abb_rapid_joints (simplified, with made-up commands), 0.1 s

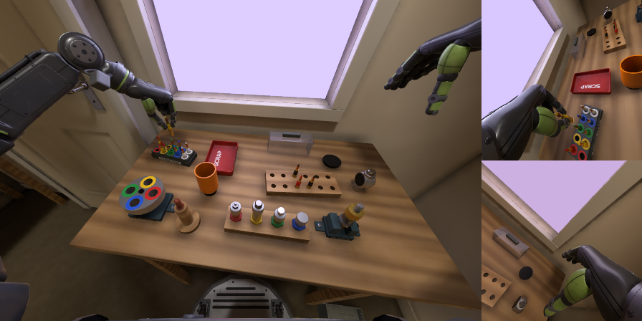R joints 118 68 -72 100 -92 100 -149, 440 -359 264, 0 0 -100, 100 0 0, 96, tips 15 -12 123, 21 106 124, 4 106 125, -13 107 122, -28 104 102. L joints 95 53 -73 85 108 -76 -24, 529 224 134, 0 -3 -100, -52 86 -2, 0, tips 16 -35 125, 16 -57 126, 7 -44 69, -10 -41 61, -22 -40 55. Torso joints 261. Camera 102 0 411, 70 0 -72, 0 -100 0
T_ROB_R: MoveAbsJ [117.6,68.2,-72.3,100.1,-91.8,99.5,-148.8], v10, fine, tool0;
T_ROB_R: g_MoveTo 96.0;
T_ROB_R: Set_thumb [14.9,-12.0,123.1];
T_ROB_R: Set_index [21.1,105.6,124.2];
T_ROB_R: Set_middle [3.9,106.3,125.3];
T_ROB_R: Set_ring [-12.5,106.7,121.6];
T_ROB_R: Set_little [-28.1,104.3,102.2];
T_ROB_L: MoveAbsJ [94.9,52.7,-73.1,85.3,107.9,-76.1,-24.2], v10, fine, tool0;
T_ROB_L: g_MoveTo 0.4;
T_ROB_L: Set_thumb [15.8,-35.3,124.7];
T_ROB_L: Set_index [15.8,-57.2,126.0];
T_ROB_L: Set_middle [6.5,-44.1,68.6];
T_ROB_L: Set_ring [-10.1,-41.1,60.6];
T_ROB_L: Set_little [-21.8,-40.2,55.4];
Set_torso [260.8];

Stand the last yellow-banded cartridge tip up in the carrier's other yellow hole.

T_ROB_R: MoveAbsJ [117.7,68.2,-72.3,100.0,-91.8,99.6,-148.8], v10, fine, tool0;
T_ROB_L: MoveAbsJ [92.5,54.1,-72.6,81.2,108.6,-76.8,-31.6], v300, fine, tool0;
T_ROB_L: Set_thumb [16.6,-41.9,122.8];
T_ROB_L: Set_index [16.8,-50.5,124.0];
T_ROB_L: Set_middle [6.5,-44.1,68.4];
T_ROB_L: Set_ring [-10.2,-41.2,60.3];
T_ROB_L: Set_little [-21.5,-40.2,55.4];
